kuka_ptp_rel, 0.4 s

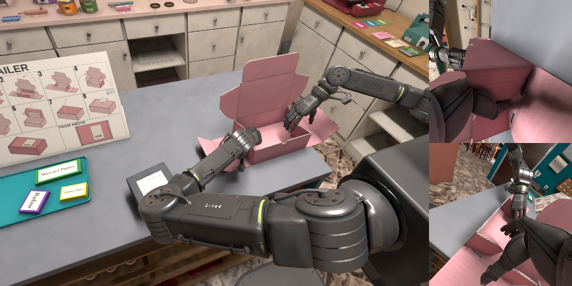R joints 63 46 -69 98 102 -70 -50, 473 -121 72, -5 0 -100, -6 100 1, 81, tips 12 -10 103, 18 89 104, 3 89 105, -10 90 102, -23 88 86. L joints 50 49 -75 114 38 -34 -29, 508 78 22, 67 0 -74, 0 100 0, 0, tips 13 -34 103, 18 -45 105, 3 -42 105, -11 -39 102, -23 -39 92. Torso joints 737. Base. Camera 3 441 685, 60 -28 -75, -37 -93 5

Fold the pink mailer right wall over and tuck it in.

R: PTP_REL {A1 -1.77, A2 18.74, A3 1.27, A4 14.32, A5 -1.08, A6 5.84, A7 9.92}
L: PTP_REL {A1 0.11, A2 0.05, A3 0.01, A4 0.13, A5 0.11, A6 -0.12, A7 0.01}
SET_torso({t1 -1.0})
